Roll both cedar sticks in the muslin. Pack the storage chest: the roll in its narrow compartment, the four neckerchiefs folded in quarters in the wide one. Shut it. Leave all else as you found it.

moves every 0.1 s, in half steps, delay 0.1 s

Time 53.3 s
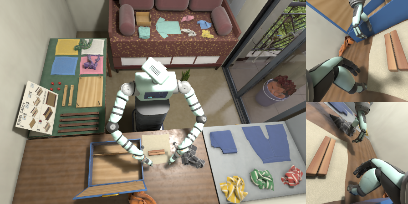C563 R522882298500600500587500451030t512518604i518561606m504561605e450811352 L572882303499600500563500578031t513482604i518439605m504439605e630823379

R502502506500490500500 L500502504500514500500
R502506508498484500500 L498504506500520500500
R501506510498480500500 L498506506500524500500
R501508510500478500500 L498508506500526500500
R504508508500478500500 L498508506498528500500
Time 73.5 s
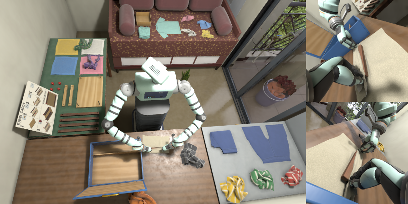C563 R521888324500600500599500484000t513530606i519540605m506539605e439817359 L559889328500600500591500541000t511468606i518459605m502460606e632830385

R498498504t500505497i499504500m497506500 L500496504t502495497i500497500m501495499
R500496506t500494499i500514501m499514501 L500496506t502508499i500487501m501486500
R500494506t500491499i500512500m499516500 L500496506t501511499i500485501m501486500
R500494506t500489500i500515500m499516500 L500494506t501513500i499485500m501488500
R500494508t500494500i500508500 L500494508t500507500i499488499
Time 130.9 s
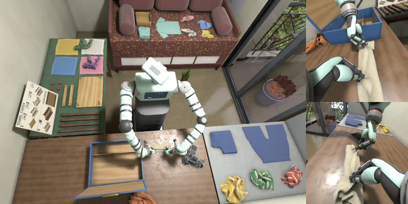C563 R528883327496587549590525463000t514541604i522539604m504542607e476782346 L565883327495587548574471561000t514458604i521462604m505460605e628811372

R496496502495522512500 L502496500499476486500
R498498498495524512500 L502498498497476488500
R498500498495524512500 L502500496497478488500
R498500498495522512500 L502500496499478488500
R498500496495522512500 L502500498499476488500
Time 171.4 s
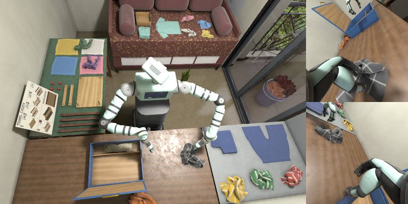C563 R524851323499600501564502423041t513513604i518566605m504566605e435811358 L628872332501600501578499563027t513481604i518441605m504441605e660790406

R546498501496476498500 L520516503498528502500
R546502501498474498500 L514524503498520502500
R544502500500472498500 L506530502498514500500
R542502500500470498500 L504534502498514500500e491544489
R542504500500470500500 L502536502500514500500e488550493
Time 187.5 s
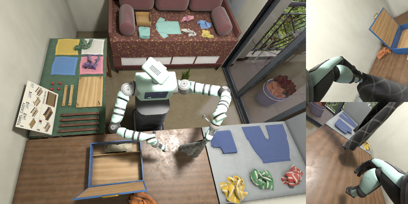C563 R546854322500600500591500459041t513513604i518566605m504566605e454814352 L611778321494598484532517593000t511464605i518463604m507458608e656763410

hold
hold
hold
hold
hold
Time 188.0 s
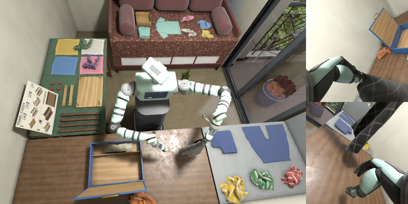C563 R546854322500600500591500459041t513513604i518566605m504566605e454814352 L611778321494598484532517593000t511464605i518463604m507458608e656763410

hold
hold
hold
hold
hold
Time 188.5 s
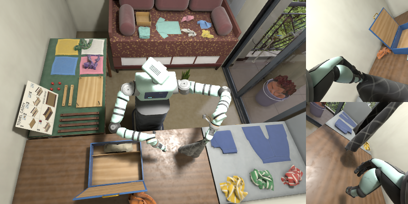C563 R546854322500600500591500459041t513513604i518566605m504566605e454814352 L611778321494598484532517593000t511464605i518463604m507458608e656763410

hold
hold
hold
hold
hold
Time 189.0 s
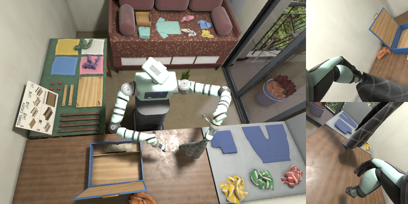C563 R546854322500600500591500459041t513513604i518566605m504566605e454814352 L611778321494598484532517593000t511464605i518463604m507457608e656763410

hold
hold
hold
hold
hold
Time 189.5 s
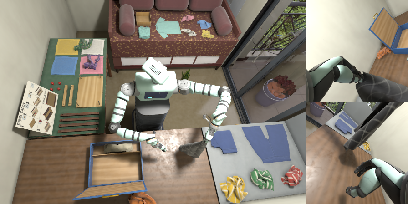C563 R546854322500600500591500459041t513513604i518566605m504566605e454814352 L611778321494598484532517593000t510464605i518463604m507456608e656763410

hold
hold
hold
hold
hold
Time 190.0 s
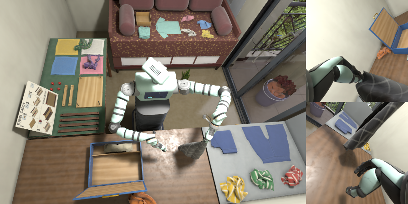C563 R546854322500600500591500459041t513513604i518566605m504566605e454814352 L611778321494598484532517593000t510464605i518464603m508456609e656763410

L498496502
hold
hold
hold
hold
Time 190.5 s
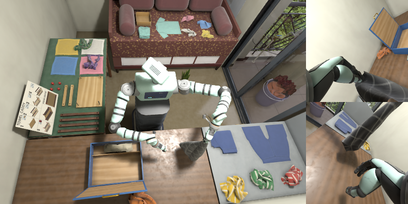C563 R546854322500600500591500459041t513513604i518566605m504566605e454814352 L611778321494598484532517593000t509463605i518464603m508455609e656763410

hold
hold
hold
hold
hold
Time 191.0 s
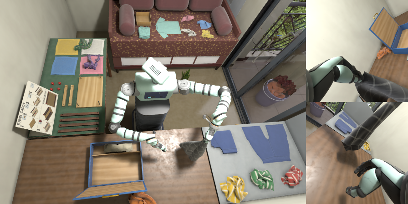C563 R546854322500600500591500459041t513513604i518566605m504566605e454814352 L611778321494598484532517593000t509463605i518464603m508455609e656763410

hold
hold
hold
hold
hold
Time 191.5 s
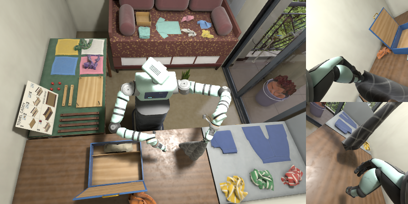C563 R546854322500600500591500459041t513513604i518566605m504566605e454814352 L611778321494599484532517593000t509463605i517466603m508455609e656763410

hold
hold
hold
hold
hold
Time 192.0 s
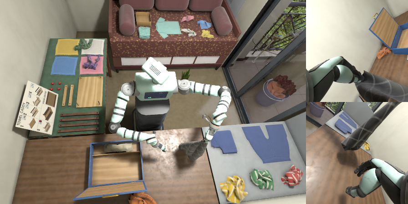C563 R546854322500600500591500459041t513513604i518566605m504566605e454814352 L611778321494599484532517593000t509463605i517466603m508455609e656763410

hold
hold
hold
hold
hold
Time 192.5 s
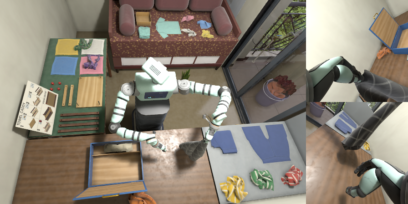C563 R546854322500600500591500459041t513513604i518566605m504566605e454814352 L611778321494599484532517593000t508463605i517466603m508455609e656763410

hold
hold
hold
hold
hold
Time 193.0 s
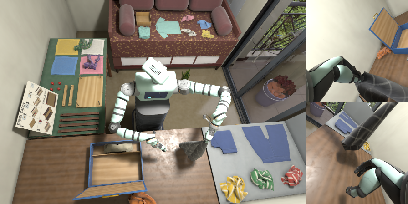C563 R546854322500600500591500459041t513513604i518566605m504566605e454814352 L611778321494599484532517593000t508462605i517466602m508455609e656763410

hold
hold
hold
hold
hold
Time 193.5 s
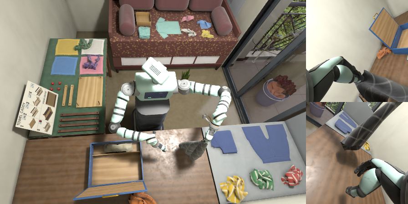C563 R546854322500600500591500459041t513513604i518566605m504566605e454814352 L611778321494599484532517593000t508462605i517466602m508455609e656763410

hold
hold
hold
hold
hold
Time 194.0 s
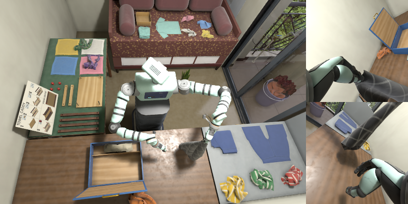C563 R546854322500600500591500459041t513513604i518566605m504566605e454814352 L611778321494599484532517593000t508462605i517466602m508455609e656763410

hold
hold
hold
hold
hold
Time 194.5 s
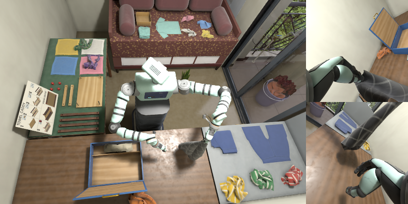C563 R546854322500600500591500459041t513513604i518566605m504566605e454814352 L611778321494599484532517593000t508462605i517466602m508455609e656763410

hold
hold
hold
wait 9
Rt500499500
R498496502502504496500t500498500i500502500m500502500 L494496502500496500500
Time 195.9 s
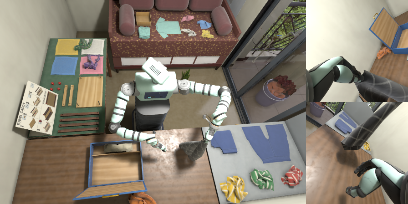C563 R546854322500600500591500459041t513513604i518566605m504566605e454814352 L611778321494599484532517593000t508462605i517466602m508455609e656763410

R496496504504506492500 L492494502500492500500
R496496504507510490500m500501500 L488494501500488500500
R496496504507514486500 L484492501500486500500
R496494504509514484500 L484492501500484498500
R496494504509514484500 L484494501500484498500
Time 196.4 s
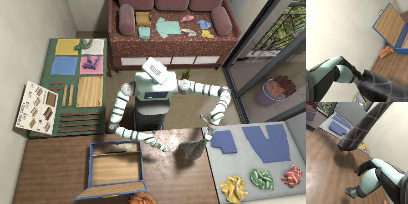C563 R545853323509599505587494451044t513511604i518568605m504568605e451816353 L609777321496599484523517596000t508462605i517466602m508454609e655762409

R496496504509514484500 L484494501498484500500
R496496504509514484500 L484494501498484500500
R496496506509514484500 L486492501500484500500
R496496506509514484500 L486494501500484500500
R496496504509514486500 L484494499500484500500
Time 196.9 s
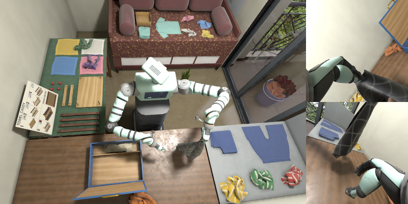C563 R545853324525596511578487439044t513511604i518568605m504568605e447820357 L605777320499599483507517598000t508462605i517466602m508454609e653760406

R496496504509514486500 L484494499500484500500
R496496506509514484500 L486492501500484500500e487484487
R496496506507514484500 L486492501500484500500
R496496506507514484500 L484492501500484500500
R498496506509514484500 L484494501500484498500
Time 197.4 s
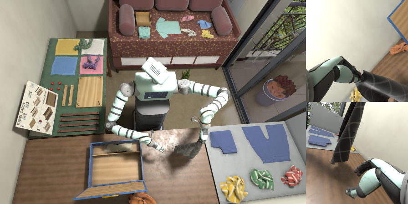C563 R545852324540591515567482428044t513511604i518568605m504568605e444826361 L602776320501599483492517598000t508462605i517466602m508454609e650756402

R498496504509514484500 L486494501500484498500
R496496504509514484500 L486494501498484500500
R496496506509514484500 L486494499498484500500
R498498506509514486500 L486494501500484500500
R498496506509514486500 L486492501500484500500
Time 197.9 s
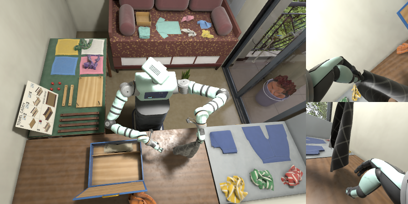C563 R545851325554582516553480418044t513511604i518568605m504568605e441832366 L598775319504598483477517596000t508462605i517466602m508454609e646753398

R498496506509514484500 L484492501500484500500
R498496506509514484500 L486494501500482500500
R498498506509514484500 L486494499500484498500
R498498506507514484500 L486494499500484498500
R498496506507514486500 L486494501500484500500
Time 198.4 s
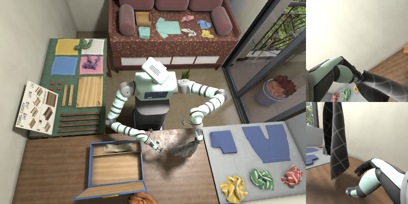C563 R545851326569571514538481409044t513511604i518568605m504568605e441841374 L594774318507599485460517590000t508462605i517466602m508455609e639748393

R498496506509514486500 L486494501498484500500
R498496506509514484500 L488494501498484500500
R498496506509514484500 L486492501500484500500
R498498506509514484500 L486494501500484500500
R498498506509516484500 L486494501500484500500
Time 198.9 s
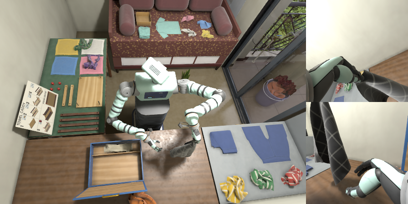C563 R544850327580559510522485404044t513511604i518568605m504568605e442848382 L591773318509599485447517583000t508462605i517466602m508454609e633743390

R498498506509516486500 L486494499500484500500
R500496508507514486500 L486494501500484500500
R500496506507514484500 L486492501500484500500
R500498506509514484500 L488494501500484498500
R500498506509514484500 L488494499498484498500
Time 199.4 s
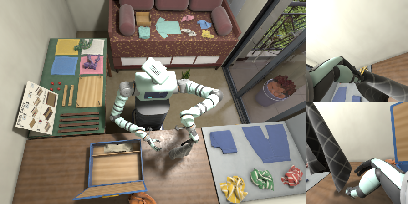C563 R544850328588547502507492401044t513511604i518568605m504568605e447856391 L587772318512599488434517574000t508462604i517466602m508455609e625739387

R500496506509514486500 L486494499498484500500
R500496508509514486500 L486492501500484500500
R498496506507512486500 L490494501500486500500
R500498504505510490500 L492494502498490500500
R500498504504508494500 L494496502500492500500
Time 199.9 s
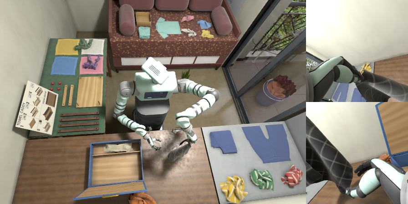C563 R544849329593537495496498400044t513511604i518568605m504568605e452861399 L584771317513598489426517565000t508462605i517466602m508454609e619735386

R500496504502504496500 L496496502
L498496502500498500500
hold
hold
hold
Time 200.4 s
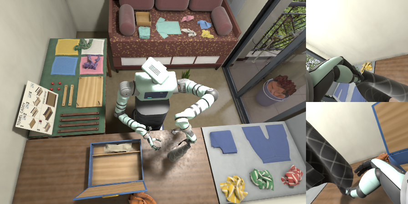C563 R544849329594534493493500400044t513511604i518568605m504568605e454863402 L583771317514599489424517562000t508462605i517466602m508454609e616734386

R502498502
R504498502 L502498504
hold
hold
R500496502
